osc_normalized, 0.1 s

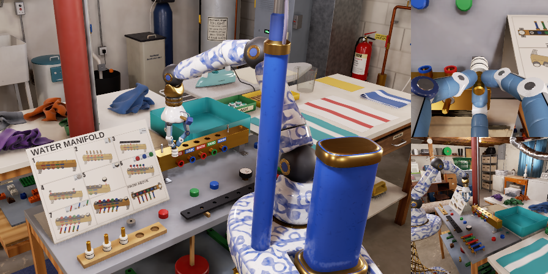R 456 290 188, -1 0 -100, 9 100 0, 6, tips 0 -11 145, 9 5 145, -10 6 146. Base. Camera -935 530 856, 88 -22 -41, -24 -97 2

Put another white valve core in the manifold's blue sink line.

[0.140, -0.070, -0.003, 0.000, 0.000, 0.000, 1.00, 0.000, 0.000, 0.000, 0.000, 0.000, 0.000, 0.000, 0.000, 0.000, 0.000, 0.000, 0.000]
